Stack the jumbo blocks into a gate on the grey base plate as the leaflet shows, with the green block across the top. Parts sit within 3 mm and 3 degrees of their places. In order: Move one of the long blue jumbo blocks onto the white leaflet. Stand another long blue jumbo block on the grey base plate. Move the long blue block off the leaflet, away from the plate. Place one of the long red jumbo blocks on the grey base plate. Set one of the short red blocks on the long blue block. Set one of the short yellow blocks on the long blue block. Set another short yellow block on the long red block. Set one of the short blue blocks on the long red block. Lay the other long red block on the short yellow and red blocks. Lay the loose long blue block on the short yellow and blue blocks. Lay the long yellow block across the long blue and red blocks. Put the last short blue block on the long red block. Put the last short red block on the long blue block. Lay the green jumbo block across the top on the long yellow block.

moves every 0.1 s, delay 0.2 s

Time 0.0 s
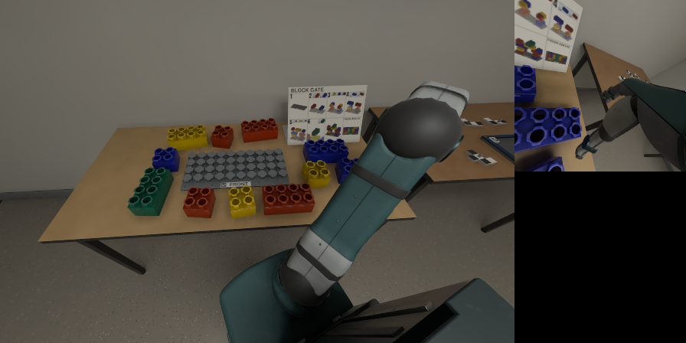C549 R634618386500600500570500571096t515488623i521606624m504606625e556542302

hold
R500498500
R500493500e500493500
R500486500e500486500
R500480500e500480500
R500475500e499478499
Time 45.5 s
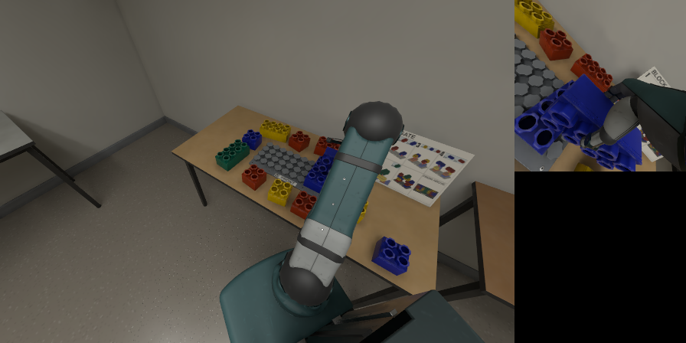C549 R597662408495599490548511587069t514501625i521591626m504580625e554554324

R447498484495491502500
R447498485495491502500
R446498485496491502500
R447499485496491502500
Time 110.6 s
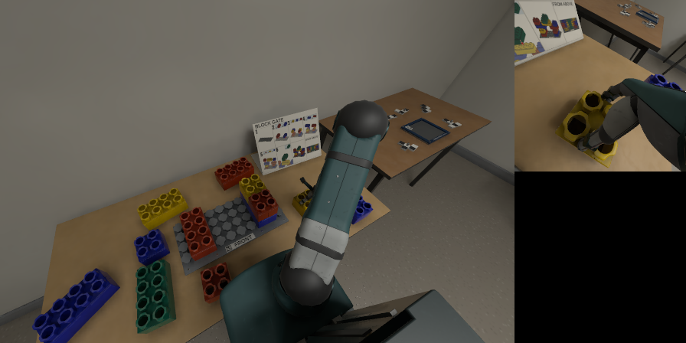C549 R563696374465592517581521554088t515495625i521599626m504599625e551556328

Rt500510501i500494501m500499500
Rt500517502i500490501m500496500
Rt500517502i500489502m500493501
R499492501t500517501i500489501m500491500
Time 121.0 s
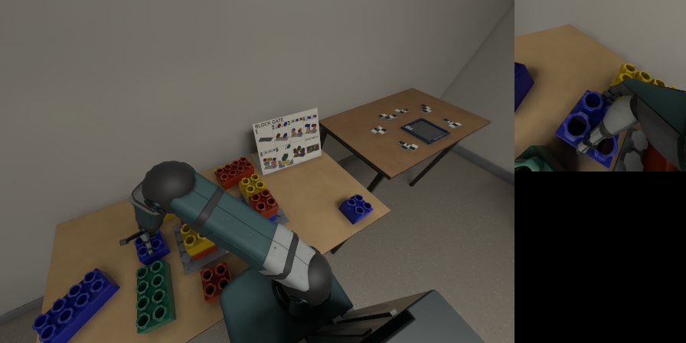C549 R385696321487593464441522578090t515494625i521599626m504599625e459570300

R501489500t501514502i500489502m500493500
R503477502
R507464505501500500500
R512456507i499489501
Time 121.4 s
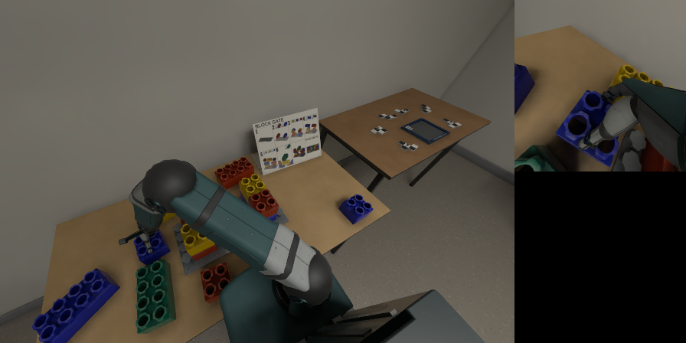C549 R385693321487593464441522578084t515498626i521598626m504599626e460569299

R515451509501500499500
R518449511501500499500
R519448512501501499500
R520449513501501498500
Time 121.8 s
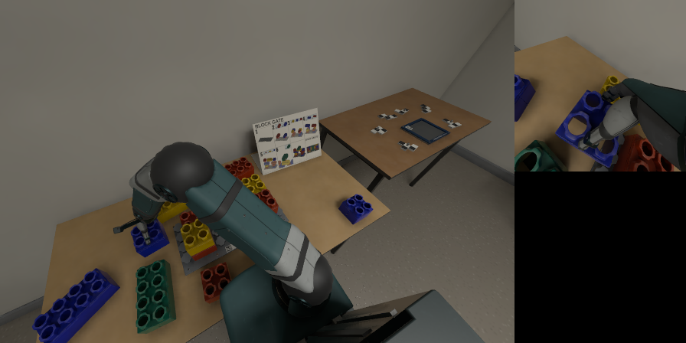C549 R390675324487593466442521579084t515498626i521597626m504598626e470557298

R524452516501501498500
R529459520502502498500
R537472524502502498500
R543486528503503497500
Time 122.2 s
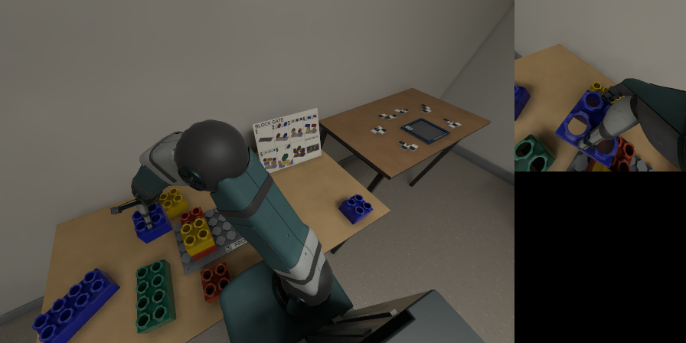C549 R398656329488594468443520580084t515498626i521597626m504598626e484545294

R543494529503503497500
R539497526502503497500
R531498521502503497500
R522499515
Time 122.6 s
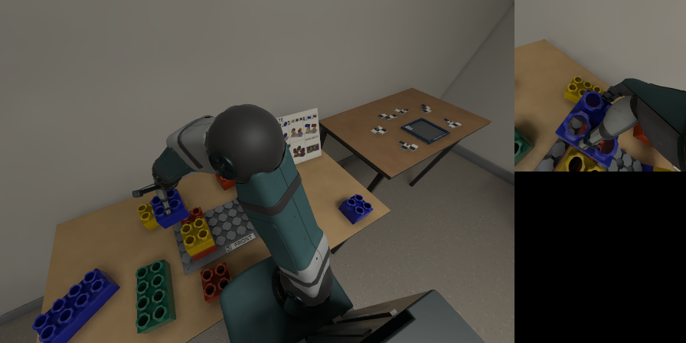C549 R416649341490596472448518583084t515498626i521597626m504598626e496539293

R513500509
R506500505
hold
hold
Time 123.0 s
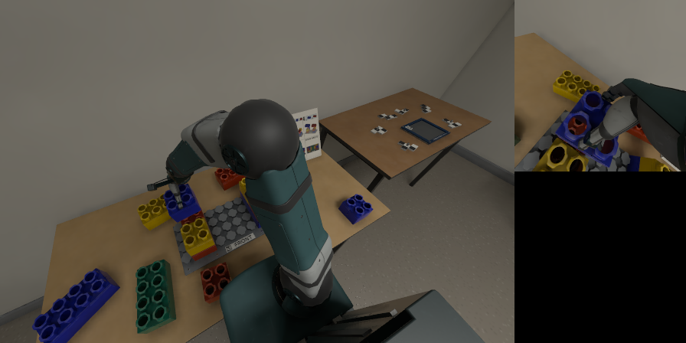C549 R424648346491596474450518585084t515498626i521597626m504598626e500538294

hold
R500505500500501500500t499513501
R500513500
R500524499500501501500
R500532499500501501500
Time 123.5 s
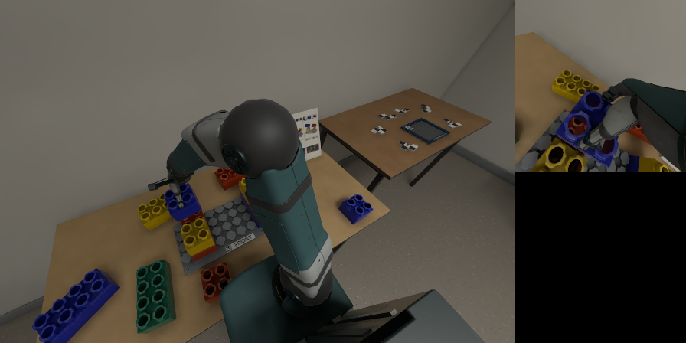C549 R424649347491596474450518585084t515498626i521597626m504598626e500538294

R500535499
R500533500500501501500
R500527500
R501519500500501500500
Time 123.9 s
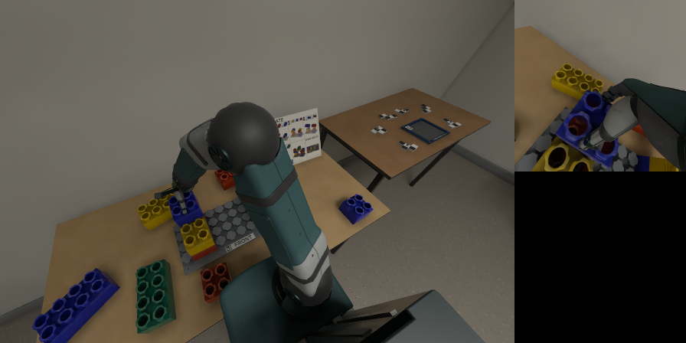C549 R424661346490596474451518585084t514498625i521597626m504598626e494542299

R501513500t501513502m500495500
R501509500
R500509500
R500509500
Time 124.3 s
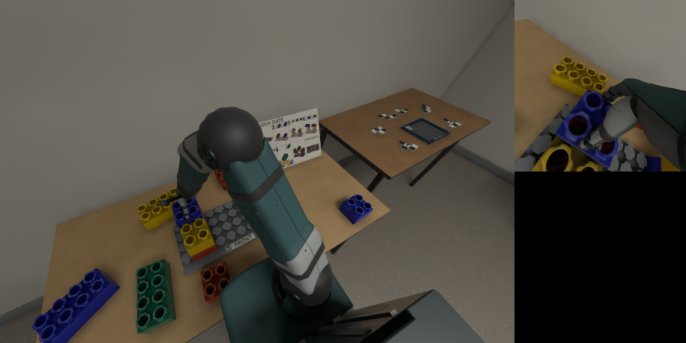C549 R424670346489596474452518586084t514498625i521597626m504598626e489546303

R501509501500499499500
R502508502500499498500
R502508503499499497500
R502507503
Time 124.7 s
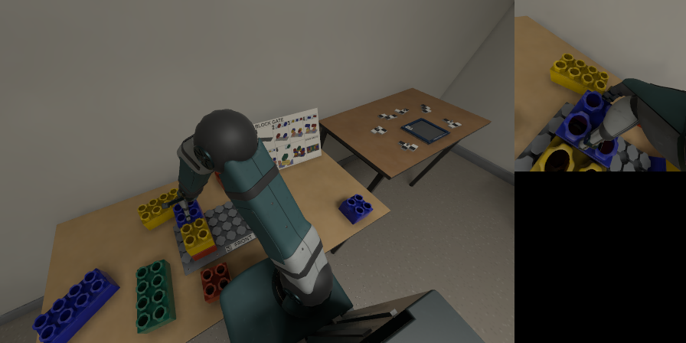C549 R424674346490596474452518586084t515498626i521597626m504598626e487548305

R502505502500499498500
R501503501
hold
hold
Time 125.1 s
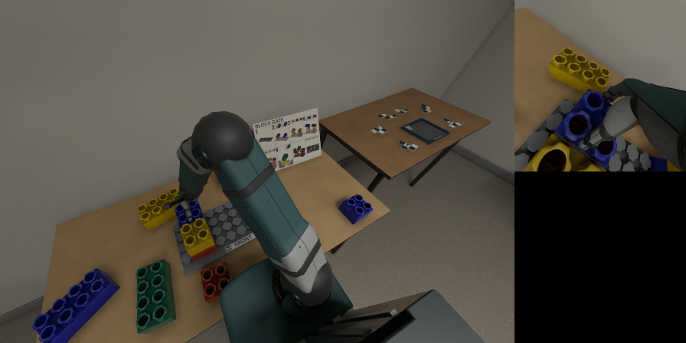C549 R425677347493596473451521585084t515498626i521597626m504598626e485549306

Rt501510501i500493501m500497500
Rt500504500i500498500m500499500
Rt500499500i500501500m500501500
Rt500497500i500503500m500503500
R501501500t500496499m500506500
Rt500495499i500506499m500508500
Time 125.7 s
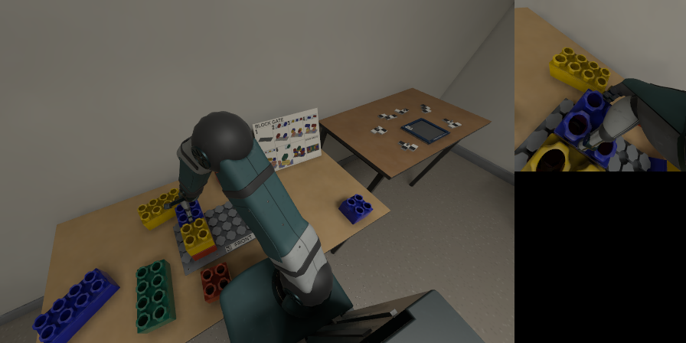C549 R425677347493596473451520584088t515495625i521598626m504598626e485550307

R500500500500500500500t500495499
Rt499495499i500504499
Rt500498499
hold
